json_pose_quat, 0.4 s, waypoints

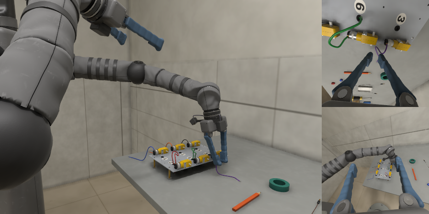R 424 -82 478, 56 75 -35, 75 -64 -17, 124. L 716 47 61, 18 -13 -98, 85 52 8, 18. Camera 441 -742 402, 6 98 -17, 100 -7 0
{"right": {"position": [0.424, -0.082, 0.478], "rotation": [0.301, -0.766, -0.301, -0.482], "gripper": 0.124}, "left": {"position": [0.716, 0.047, 0.061], "rotation": [0.110, 0.488, 0.866, -0.016], "gripper": 0.018}}

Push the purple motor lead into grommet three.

{"right": {"rotation": [0.302, -0.766, -0.301, -0.482]}, "left": {"position": [0.718, 0.047, 0.044], "rotation": [0.105, 0.476, 0.873, -0.007]}}
